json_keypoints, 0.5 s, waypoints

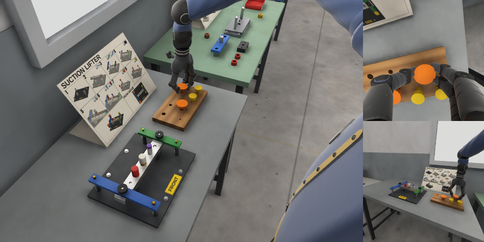R 804 -343 60, 0 0 -100, -9 -100 0, 28, tips 0 -26 176, 15 24 177, -15 25 178. Base. Camera 180 466 856, 43 -56 -71, -79 -61 0
{"arm": {"points": [803.8, -342.9, 180.3, 806.3, -318.7, 60.4, 802.1, -366.7, 60.3], "thumb": [0.0, -26.2, 175.5], "index": [15.2, 24.4, 177.5], "middle": [-15.2, 24.7, 177.7]}, "base": [0.0, 0.0, 0.000]}

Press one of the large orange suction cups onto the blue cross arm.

{"arm": {"points": [804.6, -343.6, 203.7, 805.9, -325.3, 84.0, 802.7, -358.4, 83.5], "thumb": [0.0, -3.7, 166.9], "index": [15.2, 5.7, 170.5], "middle": [-15.2, 4.9, 170.8]}, "base": [-0.1, 0.1, 0.000]}
